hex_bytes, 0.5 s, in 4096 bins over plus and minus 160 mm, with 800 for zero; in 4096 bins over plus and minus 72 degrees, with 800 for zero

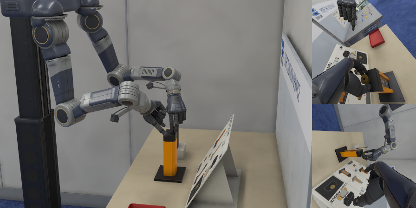R 21 558 1557, 65 76 3, -5 0 100, 59, tips 15 -4 124, 16 97 126, 6 43 74, -10 40 66, -21 39 59. L 64 647 1812, 1 100 1, -12 -1 99, 33, tips 15 -23 125, 23 -71 125, 7 -71 125, -10 -40 66, -22 -39 59. Base. Camera 871, 0 29 96, 100 1 0

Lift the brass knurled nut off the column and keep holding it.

7FE8048028008008006318008008008008008008008008008008008008008008007F38017F8802806E02A89800800800800800800800800800800800800800800800800800800
